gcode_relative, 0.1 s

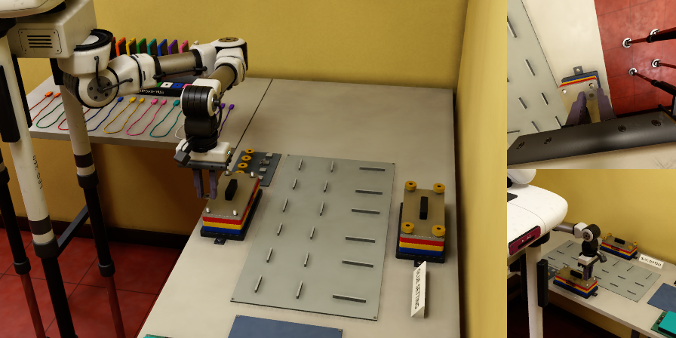R 531 -154 108, 0 -1 -100, -99 11 -1, 21. Base. Camera 827 -1415 929, -13 85 -51, 99 12 -4

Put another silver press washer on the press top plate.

G91 G1 X0.0 Y0.0 Z-4.0 A0.0 B0.0 C0.0 S11.0
